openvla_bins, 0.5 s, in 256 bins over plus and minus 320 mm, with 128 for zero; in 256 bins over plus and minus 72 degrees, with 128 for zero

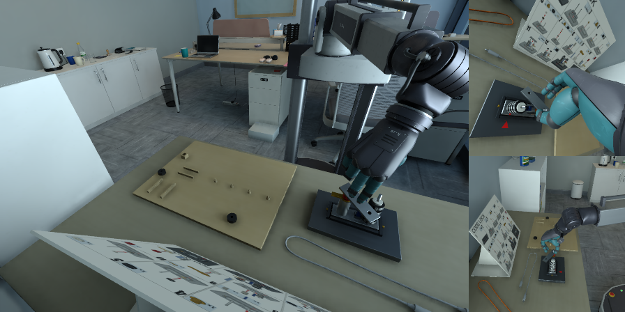R 260 65 426, 4 67 74, -77 49 -41, 33, tips 16 23 122, 24 72 123, 6 72 123, -9 31 79, -18 32 71. Base. Camera 443, -6 -81 -59

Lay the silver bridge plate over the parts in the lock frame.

127 129 127 133 135 134 90 128 128 128 128 128 128 128 128 128 128 128 128 128 128 128 128 128 128
